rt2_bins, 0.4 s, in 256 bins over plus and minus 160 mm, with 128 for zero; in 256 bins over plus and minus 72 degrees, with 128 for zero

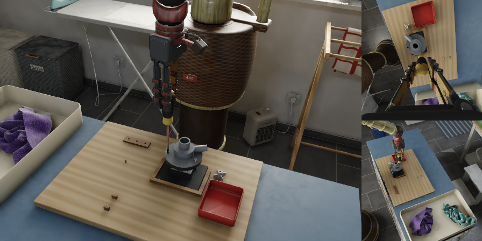R 629 122 286, 0 -1 -100, 100 -9 0, 31. Camera 1292 459 759, -74 -33 -59, -44 90 4

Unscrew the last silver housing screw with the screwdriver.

0 132 130 127 128 128 218 255
